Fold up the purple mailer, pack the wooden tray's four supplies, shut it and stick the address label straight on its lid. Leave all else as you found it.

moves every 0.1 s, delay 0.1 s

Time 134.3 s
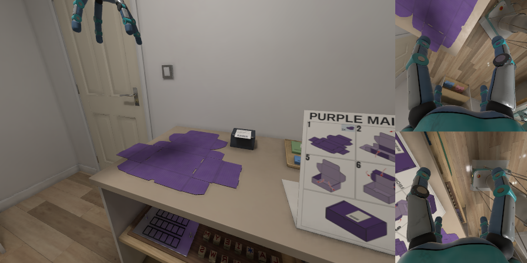C521 R593541262500600500402500482126t500427623i572500623m500572623r428500623e627498199 L449475352500600501582501443126t500573623i573500623m500427623r427500623e392449315 E535520

R500499499500500499500t500512500i488500500m500488500r512500500 L518522490499476500500t500488500i488500500m500512500r512500500
Rt500512500 L522527488500472501500t500488500i488500500m500512500r512500500
Rt500510499i490500499m500490499r510500499 L522527488501471500500t500490500i489500500m500511500r511500500
Rt500506500i491500500m500491500r509500500 L522527487500471500500t500494500i491500500m500509500r509500500
Rt500505500i496500500m500496500r504500500 L522526487500471500500t500495500i496500500m500504500r504500500
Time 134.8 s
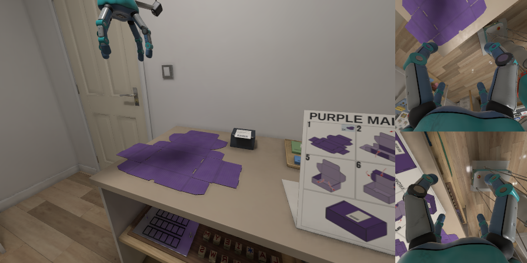C521 R593541262501600500402501482101t500442623i557500623m500557623r443500623e627498199 L460489346499600500599501489102t500558624i557500624m500443624r443500624e395451318 E535520

Rt500505500i496500500m500496500r504500500 L522526488500471500500t500495500i496500500m500504500r504500500
Rt500503501i486500500m500486500r514500500 L522526488500471499500t500502500i493500500m500507500r507500500
Rt500497500i498500500m500498500r502500500 L522527487500471499500t500489501i474500498m500526498r526500498
Rt500499500i497500500m500497500r503500500 L522527487501471500500t500498500i499500500m500501500r501500500e514504510
Rt500501500i505500500m500505500r495500500 L522527487500471500500i506500500m500494500r494500500
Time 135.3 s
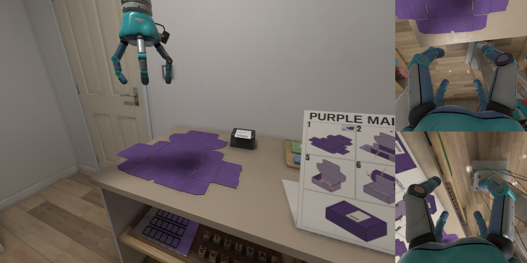C521 R593541262501600500402501482091t500445624i549500624m500549624r451500624e627498199 L471502341500600500593500536080t500551624i542500623m500458623r458500623e400454322 E535520

Rt500503500 L522526488500471500500
L521526488500471500500t500502499
L522526488501471500500
L522527487501471500500
L522527487501471500500
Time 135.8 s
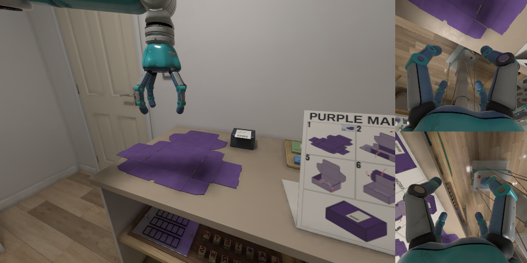C521 R593541262501600500402500482092t500447624i553500624m500553624r447500624e627498199 L483517334499600500562501579092t500553623i553500624m500447624r447500624e410458329 E535520

L521527487500471499500
L521526488500471499500e523512509
L521526488500471500500e526510508
L522527487501471500500e526514508
L522527488501471500500e525518507
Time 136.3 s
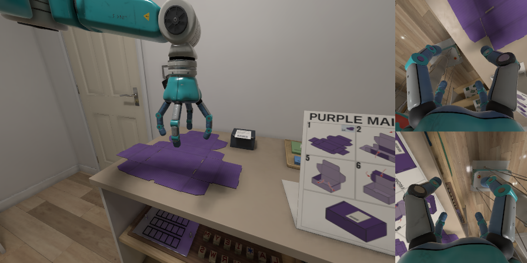C521 R593541262500600500402500482092t500447624i553500624m500553624r447500624e627499199 L496534327500600500508500600093t500553623i553500624m500447624r447500624e425467335 E535520

L521525489501473499500e524515505
L512515492500483499500e516509502
L504503497e506504500
hold
L498498499500500500500
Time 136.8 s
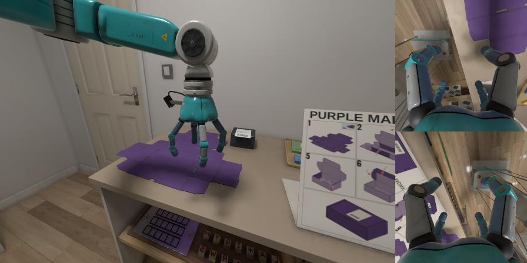C521 R593539262500600500402500482092t500447624i553500624m500553624r447500624e627498199 L502539324500600500482500598093t500553623i553500624m500447624r447500624e432469336 E535520

hold
L500499499
E498501
E481511
E451529
E418549
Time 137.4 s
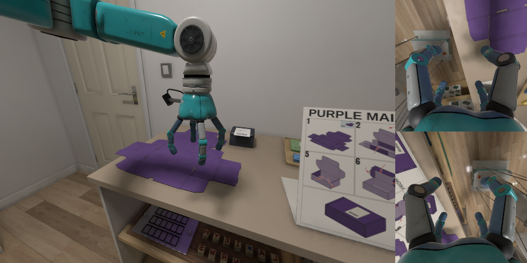C521 R592539264501600500402500480092t500447624i553500624m500553624r447500624e628497201 L500539324500600500480500598093t500553623i553500624m500447624r447500624e430469335 E534521

E395563
E391566
E409555
E442535
hold
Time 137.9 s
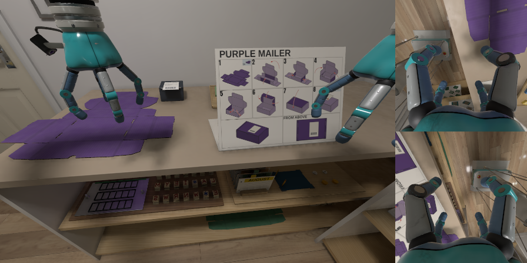C538 R564532303500600500423500436092t500447624i553500624m500553624r447500624e625490265 L455532313500600500436500577093t500553623i553500624m500447624r447500624e387462290 E506538

hold
hold
hold
hold
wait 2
B495500504
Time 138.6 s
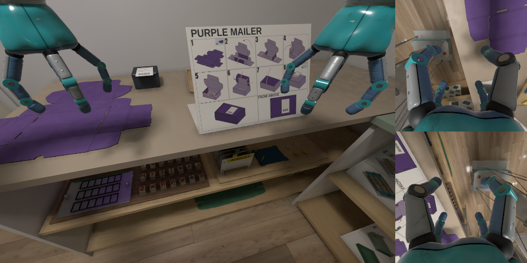C542 R556531309500600500430500429092t500447624i553500624m500553624r447500624e620489277 L446531309500600500429500570093t500553623i553500624m500447624r447500624e382460279 E500541

B487500511
B478500520
L499497496 B468500528
L499498497 B460500537
R499498498 B453500545
